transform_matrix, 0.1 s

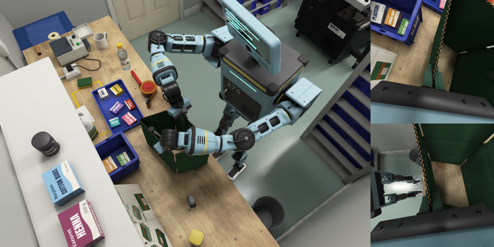R 408 -80 236, -1 42 -91, 100 2 0, 4. L 578 -57 243, 1 -38 -93, -100 -2 0, 3. Base. Camera 824 422 1398, -31 -37 -87, -75 67 -2
right matrix: -0.024 1.000 -0.007 0.408 0.907 0.024 0.420 -0.080 0.420 0.004 -0.908 0.236; gripper: 0.004
left matrix: 0.023 -1.000 0.007 0.578 -0.926 -0.024 -0.377 -0.057 0.377 0.002 -0.926 0.243; gripper: 0.003
base: 0.000 0.000 0.000

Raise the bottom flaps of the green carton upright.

right matrix: -0.023 1.000 -0.009 0.409 0.907 0.025 0.420 -0.081 0.420 0.002 -0.908 0.236; gripper: 0.000
left matrix: 0.026 -1.000 0.004 0.579 -0.929 -0.026 -0.368 -0.055 0.368 0.006 -0.930 0.236; gripper: 0.000
